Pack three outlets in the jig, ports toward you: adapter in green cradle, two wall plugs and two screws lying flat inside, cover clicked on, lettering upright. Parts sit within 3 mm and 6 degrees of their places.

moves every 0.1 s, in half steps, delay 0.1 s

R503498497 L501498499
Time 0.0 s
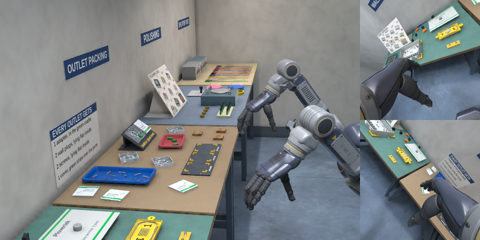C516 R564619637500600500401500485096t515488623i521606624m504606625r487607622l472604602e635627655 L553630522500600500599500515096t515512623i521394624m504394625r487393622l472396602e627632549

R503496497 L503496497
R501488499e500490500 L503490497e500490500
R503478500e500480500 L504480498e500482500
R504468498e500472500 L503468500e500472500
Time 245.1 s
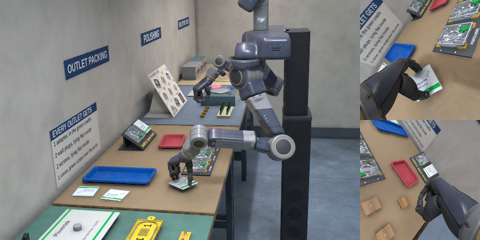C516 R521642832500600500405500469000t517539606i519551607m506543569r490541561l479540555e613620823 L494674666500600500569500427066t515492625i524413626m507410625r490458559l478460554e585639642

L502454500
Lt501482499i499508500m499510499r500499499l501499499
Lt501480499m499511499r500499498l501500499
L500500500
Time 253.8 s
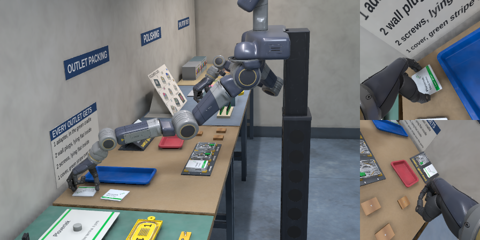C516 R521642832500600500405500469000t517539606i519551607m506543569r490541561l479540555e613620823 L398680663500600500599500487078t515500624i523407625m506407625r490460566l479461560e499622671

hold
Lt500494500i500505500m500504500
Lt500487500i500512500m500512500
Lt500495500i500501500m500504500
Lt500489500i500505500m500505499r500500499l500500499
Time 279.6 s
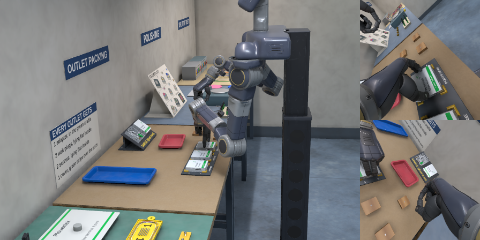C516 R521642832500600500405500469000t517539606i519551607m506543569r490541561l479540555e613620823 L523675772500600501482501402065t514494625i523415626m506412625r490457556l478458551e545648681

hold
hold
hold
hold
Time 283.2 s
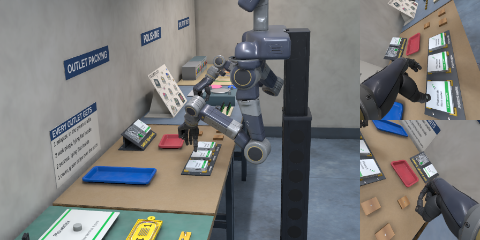C516 R521642832500600500405500469000t517539606i519551607m506543569r490541561l479540555e613620823 L504660716500600501531501405077t515499624i524407625m507407625r490460566l478461560e569649667

L464488387498472500500
L464488387500472500500
L464486385500472500500
L464486385498472500500
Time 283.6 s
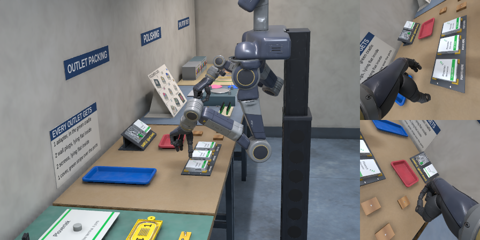C516 R521642832500600500405500469000t517539605i519551607m506543569r490541561l479540555e613620823 L496657692500600501550501414077t515499624i524407625m507407625r490460566l478461560e569649671

L464488387498472498500
L465488391500472498500
L469488402500476500500
L477490423498482500500
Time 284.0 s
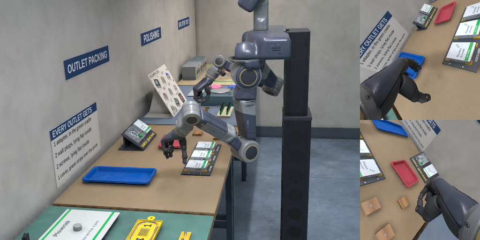C516 R521642832500600500405500469000t517539605i519551607m506543569r490541561l479540555e613620823 L488654667500600501568501426077t515499624i524407625m507407625r490460566l478461560e555650673

L487494452498488500500e461496499
L494496479
L499498496
hold
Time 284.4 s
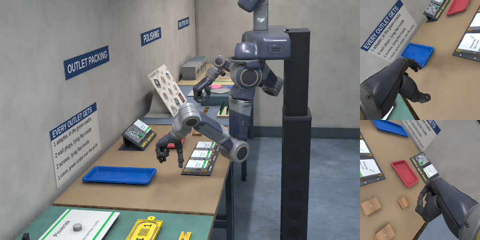C516 R521642832500600500405500469000t517539605i519551607m506543569r490541561l479540555e613620823 L484653656500600501574501433077t515499624i524407625m507407625r490460566l478461560e546649672

hold
Rt500500501i500500501
Rt498489508i498512507m500500502r500499502l500500502
Rt498476511i496528510m500501504r500498503
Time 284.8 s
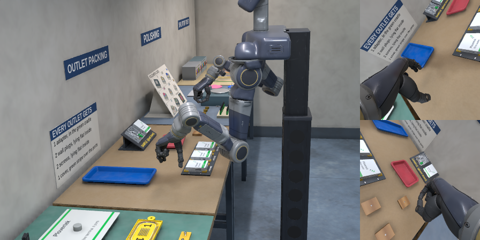C516 R521642832500600500405500469000t517537608i519554610m506543569r490541561l479540555e613620823 L484653656500600500574500433077t515499624i524407625m507407625r490460566l478461560e546649672

Rt497475509i496532509r500499505l500500503
Rt497480505i498522504m500500504r500500502
Rt498490501r500500502
Rl500499501
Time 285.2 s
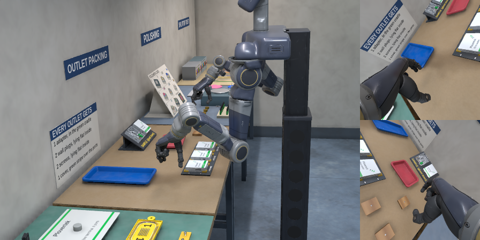C516 R521642832500600500405500469038t514511618i515585619m506544574r491540565l479540558e613620823 L484653656500600500574500433077t515499624i524407625m507407625r490460566l478461560e546649672

hold
Rt502499500
Rl500499501
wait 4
R504498499
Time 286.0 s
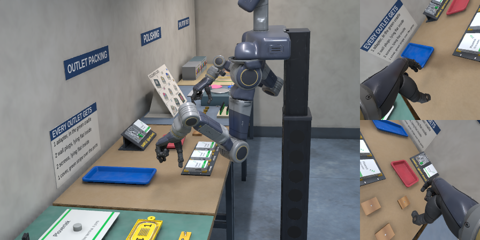C516 R521642832500600500405500469042t515508617i515586619m506543574r491540566l478539560e613620823 L484653656500600500574500433077t515499624i524407625m507407625r490460566l478461560e546649672

hold
hold
R502498498
hold
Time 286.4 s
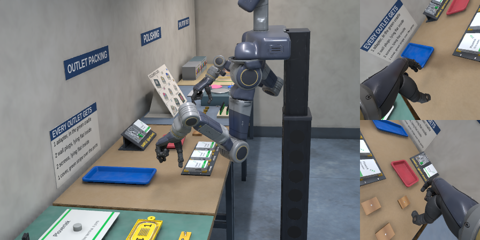C516 R521642832500600500405500469042t515508617i515586619m506543574r491540566l478539560e613620823 L484653656500600500574500433077t515499624i524407625m507407625r490460566l478461560e546649672

hold
hold
hold
hold
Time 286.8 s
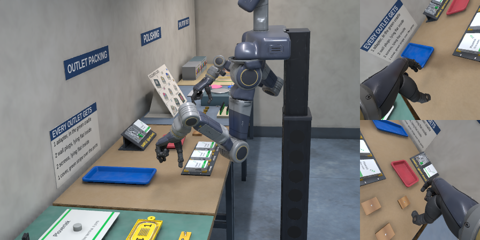C516 R521642832500600500405500469042t515508617i515586619m506543574r491540566l478539560e613620823 L484653656500600500574500433077t515499624i524407625m507407625r490460566l478461560e546649672

hold
hold
hold
hold
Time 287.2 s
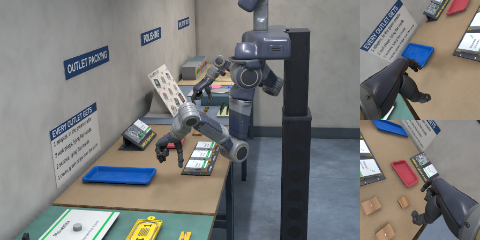C516 R521642832500600500405500469042t515508617i515586619m506543574r491540566l478539560e613620823 L484653656500600500574500433077t515499624i524407625m507407625r490460566l478461560e546649672

done
